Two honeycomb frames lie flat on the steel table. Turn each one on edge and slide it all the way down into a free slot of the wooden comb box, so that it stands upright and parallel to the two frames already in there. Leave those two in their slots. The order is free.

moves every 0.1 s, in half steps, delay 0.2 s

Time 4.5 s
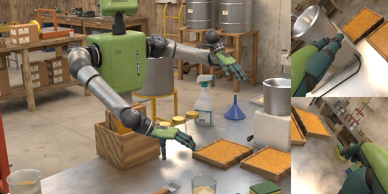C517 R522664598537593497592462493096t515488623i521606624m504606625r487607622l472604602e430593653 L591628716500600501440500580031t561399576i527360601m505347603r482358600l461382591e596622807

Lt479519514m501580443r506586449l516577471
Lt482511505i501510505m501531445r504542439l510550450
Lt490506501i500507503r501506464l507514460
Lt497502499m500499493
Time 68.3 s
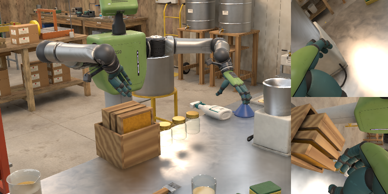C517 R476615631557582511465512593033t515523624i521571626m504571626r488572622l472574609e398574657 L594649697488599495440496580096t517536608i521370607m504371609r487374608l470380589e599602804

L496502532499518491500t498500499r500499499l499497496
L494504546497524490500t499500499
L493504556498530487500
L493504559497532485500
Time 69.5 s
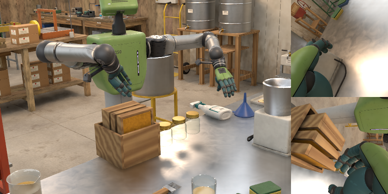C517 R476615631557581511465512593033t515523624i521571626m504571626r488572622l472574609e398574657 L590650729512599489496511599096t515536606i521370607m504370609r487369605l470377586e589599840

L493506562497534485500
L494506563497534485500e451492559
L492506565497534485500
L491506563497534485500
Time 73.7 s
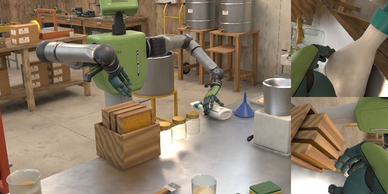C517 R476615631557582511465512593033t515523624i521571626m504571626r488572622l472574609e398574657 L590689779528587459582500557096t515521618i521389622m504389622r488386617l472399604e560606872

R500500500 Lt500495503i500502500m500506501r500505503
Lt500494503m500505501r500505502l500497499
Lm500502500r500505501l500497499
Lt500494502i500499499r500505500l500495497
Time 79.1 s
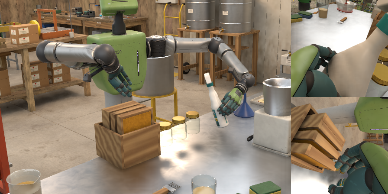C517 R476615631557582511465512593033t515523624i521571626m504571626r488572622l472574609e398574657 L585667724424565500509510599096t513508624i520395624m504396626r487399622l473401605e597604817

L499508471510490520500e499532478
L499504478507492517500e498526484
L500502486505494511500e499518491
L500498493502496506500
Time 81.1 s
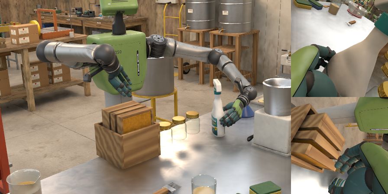C517 R476615631557582511465512593033t515523624i521571626m504571626r488572622l472574609e398574657 L584674714412547496496500600096t514508624i519395623m503396626r486400622l473401605e596619810

L500512500t500468503i500512503e497512500
L500496500e500496500
hold
hold
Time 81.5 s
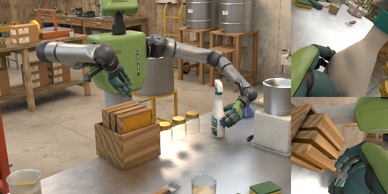C517 R476615631557582511465512593033t515523624i521571626m504571626r488572622l472574609e398574657 L584675714412546496496501600096t516508624i521395624m504396626r487400622l473401605e596621809

hold
hold
hold
L498502501t500483503i500506502m500509501r501504501
L498504501t500498500i500501500m500501500r500501500
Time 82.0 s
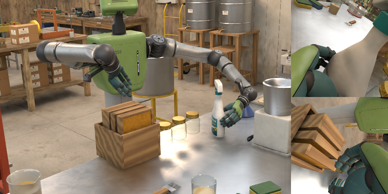C517 R476615631557582511465512593033t515523624i521571626m504571626r488572622l472574609e398574657 L584675714412547496496500600096t514508624i520395624m504396626r487400622l473401605e596620809

Lt500501500i500499500m500499500r500499500l500499500e497510502
L498504501t500501500i500499499m500498500r500498500l500498499
Lt500501500i500498499m500498499r500497500l500498499
Lt500501500i500497498m500497499r500497500l500497499
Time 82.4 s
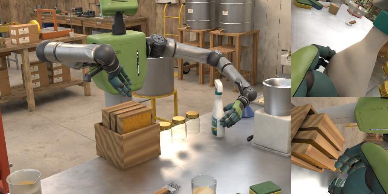C517 R476615631557582511465512593033t515523624i521571626m504571626r488572622l472574609e398574657 L584675714412546496496500600096t514511623i520393623m504395626r487399622l473401605e596621810

Lt500509495i500491494m500493495r500489496l500493496
L503498500t500517491i500486491m500489493r500483492l500488492
L517488500t501516491i501485490m500489493r501488493l499484488e498504501
L533474501m500490494r501492494e499508498
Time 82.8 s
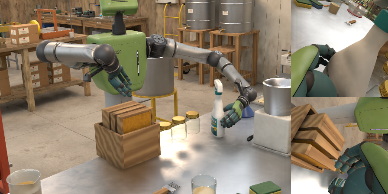C517 R476615631557582511465512593033t515523624i521571626m504571626r488572622l472574609e398574657 L584675714412547496496500600096t514516621i520387619m504389622r487391620l473396603e596622810

L544466503t498503497i501497498r500494496l499493494e498508497
L548460502t500500499i500501502l499496496e499510491
L546464502i500503502e499510488
L534474500e499508488
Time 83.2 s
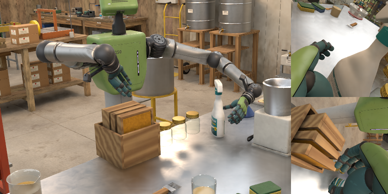C517 R476615631557582511465512593033t515523624i521571626m504571626r488572622l472574609e398574657 L591669715412547496496500600096t514529613i521376611m504377615r487378612l472382592e595623810

L520486500e500506493
hold
hold
L497500500
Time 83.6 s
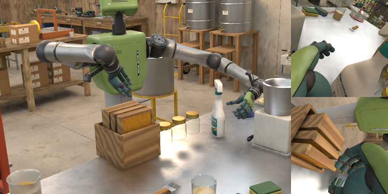C517 R476615631557582511465512593033t515523624i521571626m504571626r488572622l472574609e398574657 L598665715412547496495500600096t515528613i521378613m504377615r487377611l471382591e595625808

L499496498t500497502i500500501m500504502r500504503l500503503
L501482502503494498500t500493504i500506505m500509506r500510506l500508507
L506462505507486495500t500488507i500510508m500513508r500513508l500512509
L509440509509476491500i500512508m500512507r500513507l501511508
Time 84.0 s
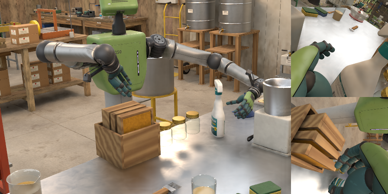C517 R476615631557582511465512593033t515523624i521571626m504571626r488572622l472574609e398574657 L598664715412547496495500600096t515527614i521378614m504379616r487379613l471384593e595625808

L510428507510470490500i500513507m500512505r500512505l501509506
L511418509512468489500t501496502i500515505m500512502r500511502l501508505
L511414509513466488500t500496503i500513503m500511501r500510501l500508504
L509412509513466488500t500494503i500509501m500511500r500512500l500508504
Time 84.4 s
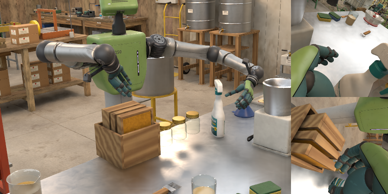C517 R476615631557582511465512593033t515523624i521571626m504571626r488572622l472574609e398574657 L600651716417553484477493597096t515516621i521393624m504395625r487395621l472397603e595616818

L509414509512466489500t500490503i500509500m500513500r500512500l500508503
L506422508512466489500t500487502i500511500m500512500r500511500l500507503
L500432507513466488500t500488500i500511500m500505500r500505500l500508502
L493444507513468488500t500490500i500504500m500504500r500504500
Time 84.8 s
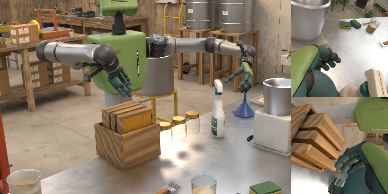C517 R476615631557582511465512593033t515523624i521571626m504571626r488572622l472574609e398574657 L602632717428563469452488587083t515507624i521408626m504411625r487410622l472408608e594605830

L486456505512468489500t500490500i500503500
L479472505513466491500t500497500i500503500
L471482504515466490500t501488500i500509500m500505500
L466488504513466488500t500498500i501500500m500501500
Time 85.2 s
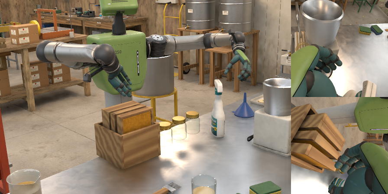C517 R476615631557582511465512593033t515523624i521571626m504571626r488572622l472574609e398574657 L601621718443572460431486571063t515493625i521416626m504416625r487415622l472414610e591600836

L465490503513466488500t500494500i500502500m500501500
L465492503513466488500t500502500i500496500m500498500
L465492503512466489500
L465492503512466489500
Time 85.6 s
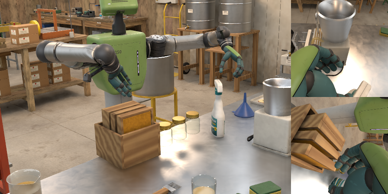C517 R476615631557582511465512593033t515523624i521571626m504571626r488572622l472574609e398574657 L594619718461581455414487550054t515488625i521419626m504418625r487416622l472414610e591599836

L465492503513466488500e521502440
L466492500515466490500
L466494500515466490500
L473502500515468490500
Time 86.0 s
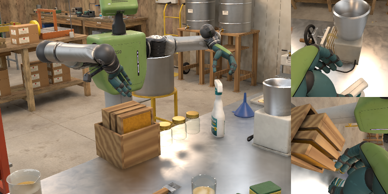C517 R476615631557582511465512593033t515523624i521571626m504571626r488572622l472574609e398574657 L588617719481587455404492525058t515489625i521417626m504417625r487416622l472414610e595600827

L480508500512472489500
L489514498510478493500
L494516499507484495500
L499512498505492497500
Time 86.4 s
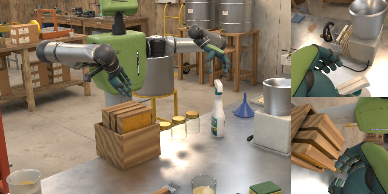C517 R476615631557582511465512593033t515523624i521571626m504571626r488572622l472574609e398574657 L583618719498592460400498502058t515490625i521417626m504417625r487416622l472414610e599601810

hold
L500500500
hold
L500502500t500498500i500502500m500503500r500503500l500502500
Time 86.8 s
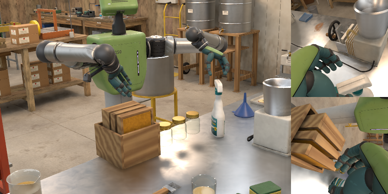C517 R476615631557582511465512593033t515523624i521571626m504571626r488572622l472574609e398574657 L583620719502593463400500497058t515490625i521417626m504417625r487416622l472414610e599601805

L500516493t500496500i500505500m500505500r500505500l500504500
L501532487r500505500
L503540483t500496500i500505500m500504500r500505500l500503500
L503542483t500501500i500501500m501500500l500503500
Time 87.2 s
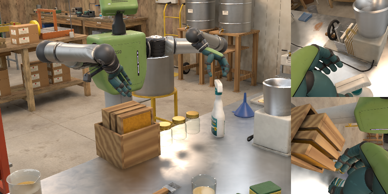C517 R476615631557582511465512593033t515523624i521571626m504571626r488572622l472574609e398574657 L583622718501593463400500497052t515487625i521420626m504420625r487419622l472417610e599602805

L501538484t500492499i500505499m500502500
L500532486t499498500i500501500l500501500
L499518491t500493499i500504500m500502500l500501500
L500506497t500501500i500499500
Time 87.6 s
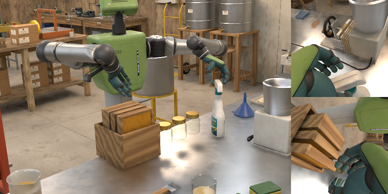C517 R476615631557582511465512593033t515523624i521571626m504571626r488572622l472574609e398574657 L583630715501593463400500497044t515483624i521425625m504423625r487423622l472421610e599605803

Lt500501500
Li500498500
Lt500498500i500503500m500503500r500503500l500501500
Lt500495500i500505500m500505500r500505500l500504500
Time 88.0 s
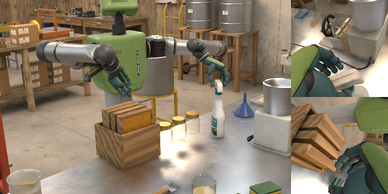C517 R476615631557582511465512593033t515523624i521571626m504571626r488572622l472574609e398574657 L583632714501593463400500497043t515482624i521424625m504424625r487423622l472421610e599606803

Lm500505500r500505500
Lt500496500i500505500m500505500r500505500l500504500
Lt500496500i500504500m500505500r500505500l500504500
Lt500496500i500505500m500505500r500505500l500504500
Lt500496500i500505500m500505500r500505500l500505500
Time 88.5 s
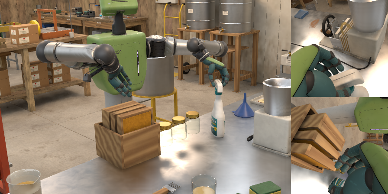C517 R476615631557582511465512593033t515523624i521571626m504571626r488572622l472574609e398574657 L583632714501593463400500497033t515477624i521430625m504430625r487429622l472425610e599606803

Lt500496500i500505500m500505500r500505500l501505500
Lt499500500i500505500m500505500r500505500l501506500
Lt500501500i500505500m500505500r500505500l500506500
Lt500498500i500501500m500501500r500506500l500506500
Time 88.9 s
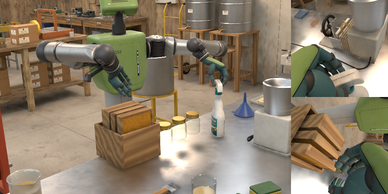C517 R476615631557582511465512593033t515523624i521571626m504571626r488572622l472574609e398574657 L583632714501593463400500497023t515474625i521436625m504436625r487435622l472431610e599606803

Lt501483496i500505498m500502499l500505500
Lt503470490i500511496m500504498r501504499
Lt504463484i499517493m500508496r501506498
Lt503465485r501507497
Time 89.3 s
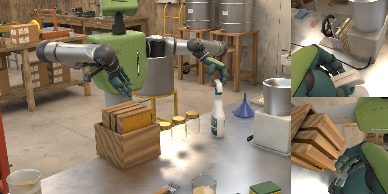C517 R476615631557582511465512593033t515523624i521571626m504571626r488572622l472574609e398574657 L583632714501593463400500497021t515474625i521438625m504438626r487440622l472439610e599606803

Lt503465485i499519493m500510496l500502500
hold
Li500520492m501510496r501505498
Lt502465485
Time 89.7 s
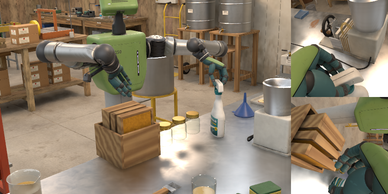C517 R476615631557582511465512593033t515523624i521571626m504571626r488572622l472574609e398574657 L583632714502593463400500497018t516471624i520438625m504439625r487440622l472440610e599606803

L500498500
L500492500
L500484500
L500476500
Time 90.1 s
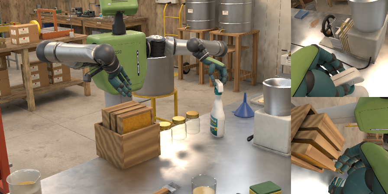C517 R476615631557582511465512593033t515523624i521571626m504571626r488572622l472574609e398574657 L583632714501593463400500497018t517471624i522438625m504439625r488441622l472442610e599606803

L500474500
L500478500
Le501490502
hold
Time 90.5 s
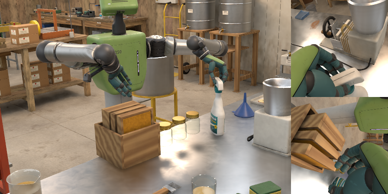C517 R476615631557582511465512593033t515523624i521571626m504571626r488572622l472574609e398574657 L583629714501593463400500497018t517471624i522438625m504439625r488440622l472442610e599605802

hold
L499494506498506501500t500465485
L503494510498512501500
L503494515500520500500
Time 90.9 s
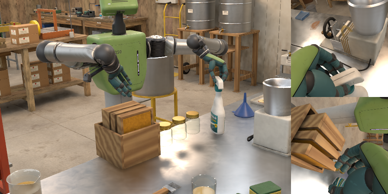C517 R476615631557582511465512593033t515523624i521571626m504571626r488572622l472574609e398574657 L583628714501593463400500497018t517471624i522438625m504439625r488440622l472442610e599604802

L506496518500524500500
L507496520500528500500l501502499
L506496523500534500500
L506496523500534500500
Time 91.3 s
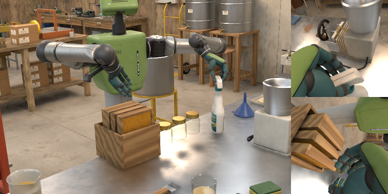C517 R476615631557582511465512593033t515523624i521571626m504571626r488572622l472574609e398574657 L584628717496593463401500510018t516471624i522438625m504439625r488440622l472442610e599604811

L507494524500534500500
L506494523500534500500
L505494524499534498500
L503496522499534498500
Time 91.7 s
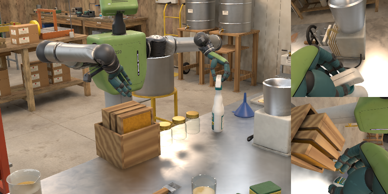C517 R476615631557582511465512593033t515523624i521571626m504571626r488572622l472574609e398574657 L585628721487593466406500535018t516472624i522438625m504439625r488440622l472442609e595601826

L501496522498534501500
L500494520498534501500
L501494522500534500500
L500494520500534500500
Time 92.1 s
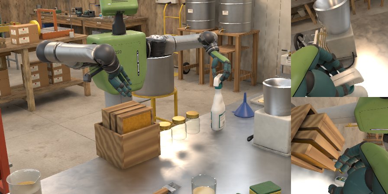C517 R476615631557582511465512593033t515523624i521571626m504571626r488572622l472574609e398574657 L585628726479593470418500558018t516472624i522438625m504439625r488440622l472442609e590598839

L500496520500534500500
L498496521500534500500
L495496521500534500500
L494494519500534500500
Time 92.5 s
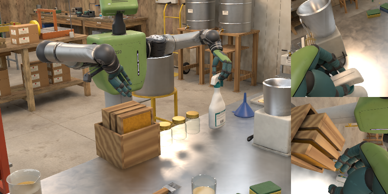C517 R476615631557582511465512593033t515523624i521571626m504571626r488572622l472574609e398574657 L585628731472593476436501577018t516472624i522438625m504439625r488440622l472443609e586595846

L493494517500534500500
L491494519498534501500
L491496519500534500500t500465485l502501500
L491496519500534500500
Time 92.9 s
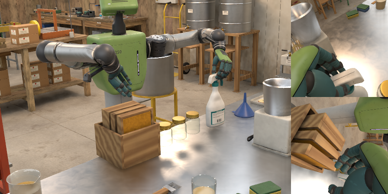C517 R476615631557582511465512593033t515523624i521571626m504571626r488572622l472574609e398574657 L583627735467593484457500590018t516472624i522438625m504439625r488440622l472443609e583594849

L488496518500534500500
L487494519500536500500
L487494517500534500500
L484496516500534500500
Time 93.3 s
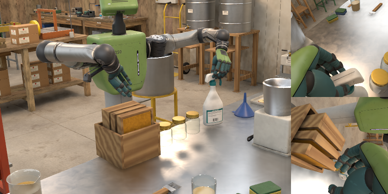C517 R476615631557582511465512593033t515523624i521571626m504571626r488572622l472574609e398574657 L581628740464593493482501598018t516472624i522438625m504439625r488440622l473442609e583594850

L483496517500534500500
L483496517500534500500
L482496516500534500500
L480496517500534500500
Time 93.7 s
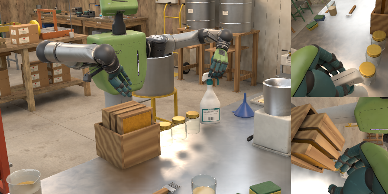C517 R476615631557582511465512593033t515523624i521571626m504571626r488572622l472574609e398574657 L578627744463593502507501600018t516472624i522438625m504439625r488440622l473442609e584595848

L480496517502532499500
L483496514502528499500
L485496510500524500500
L489496508500518500500
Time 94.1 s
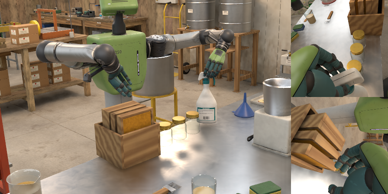C517 R476615631557582511465512593033t515523624i521571626m504571626r488572622l472574609e398574657 L573628748465593511532501595018t516472624i522438625m504439625r488440622l473442609e586596846

L492496506500514500500
hold
hold
hold
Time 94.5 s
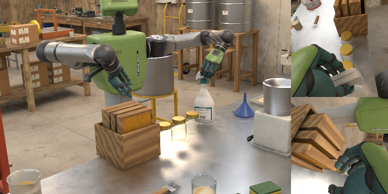C517 R476615631557582511465512593033t515523624i521571626m504571626r488572622l472574609e398574657 L571628750467593516546501589018t516472624i522438625m504439625r488440622l473442609e587597844

L502496499
L502500499
L503504498
L503506498
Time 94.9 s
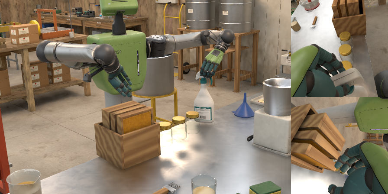C517 R476615631557582511465512593033t515523624i521571626m504571626r488572622l472574609e398574657 L571628750467593516546501589018t516472624i522438625m504439625r488440622l473442609e587597843

L503506498
L503504500
L503504500
L500506500
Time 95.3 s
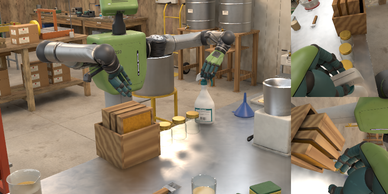C517 R476615631557582511465512593033t515523624i521571626m504571626r488572622l472574609e398574657 L572630749467593516546501589018t516472624i522438625m504439625r488440622l473442609e588597843

L499506498
L500506500
L500508500
L500494500
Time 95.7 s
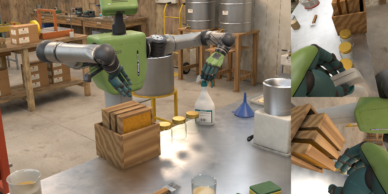C517 R476615631557582511465512593033t515523624i521571626m504571626r488572622l472574609e398574657 L572632749467593516546501589018t516472624i522438625m504439625r488440622l473442609e587597843

L498494501
hold
hold
hold
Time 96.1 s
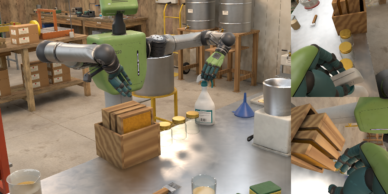C517 R476615631557582511465512593033t515523624i521571626m504571626r488572622l472574609e398574657 L572632749467593517546501589018t516472624i522438625m504439625r488440622l473442609e588597843

hold
L500502500t499476492i498513495m500506497r500504499l501501500
L500504500t500494499i499503499m500502500r500501500l501500500
Lt500501500i500499500m500499500r500499500l500499500
L498504501t500501500i501499500m500498500r500498500l500498500
Lt500501500i501498500m500498500r500497500l500497500
